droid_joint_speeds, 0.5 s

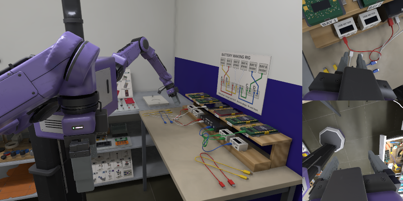R joints 136 106 75 142 -4 -159 86, 279 -360 315, 0 0 -100, 42 -91 0, 94. L joints 155 58 -50 78 37 -43 -85, 362 708 108, 45 -4 -89, -10 -100 0, 29. Torso joints 773. Base. Camera 479 -655 556, -22 93 -30, 97 22 -1

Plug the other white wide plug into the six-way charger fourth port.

[0.00, 0.00, 0.00, 0.00, 0.00, 0.00, 0.00, 0.00, -0.37, 0.36, 0.42, -0.23, -0.19, 0.17, -0.08, 0.69, 0.000, 0.000, 0.000, 0.000]
